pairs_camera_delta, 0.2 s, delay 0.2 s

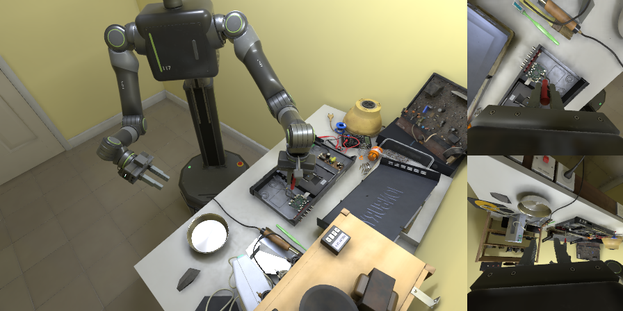R -246 92 855, 83 55 8, 29 -56 78, 35. L 205 89 850, 8 69 72, -97 -12 23, 16. Camera 846, -9 -69 -72

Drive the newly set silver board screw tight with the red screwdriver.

R: position x=+0 y=+0 z=+0 rotation rx=+0.0 ry=+0.1 rz=-0.1 | L: position x=-1 y=+4 z=+5 rotation rx=+0.0 ry=+0.0 rz=+0.0 grip=-15
